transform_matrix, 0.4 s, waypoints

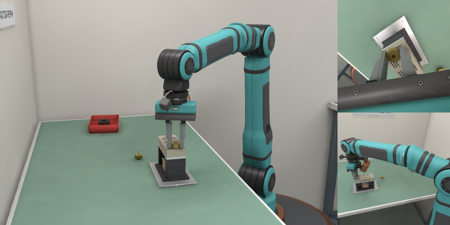R 482 458 980, 0 0 -100, 97 -26 0, 24. Camera 649 1530 1359, -13 -96 -26, -99 14 0
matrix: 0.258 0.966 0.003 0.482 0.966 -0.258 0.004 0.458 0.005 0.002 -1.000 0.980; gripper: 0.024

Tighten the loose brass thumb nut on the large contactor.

matrix: 0.376 0.927 0.002 0.482 0.927 -0.376 0.002 0.458 0.003 0.001 -1.000 0.980; gripper: 0.000
